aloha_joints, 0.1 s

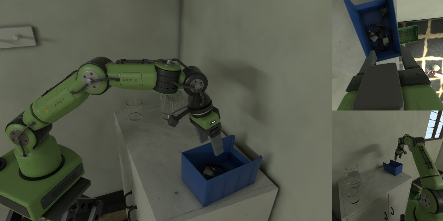R joints 72 47 -7 52 -20 63 -17, 208 -550 207, 14 -27 -95, -65 -75 12, 70. Torso joints 253. Camera -395 -670 674, 79 35 -50, 41 -91 0
[1.262, 0.815, -0.114, 0.900, -0.344, 1.105, -0.299, 0.75, 0.253]

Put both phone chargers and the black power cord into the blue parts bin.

[1.276, 0.804, -0.077, 0.835, -0.345, 1.233, -0.296, 0.76, 0.253]
